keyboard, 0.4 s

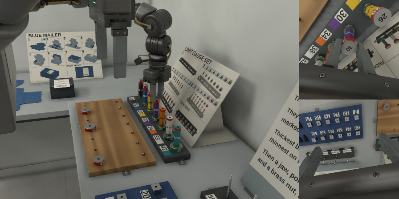R -70 154 511, 0 100 0, -40 0 92, 110. L 41 436 985, 1 100 0, 67 -1 74, 29. Base. Camera 540, 1 41 91, 100 -3 0

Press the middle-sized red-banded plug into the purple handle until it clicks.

L> r3 z13
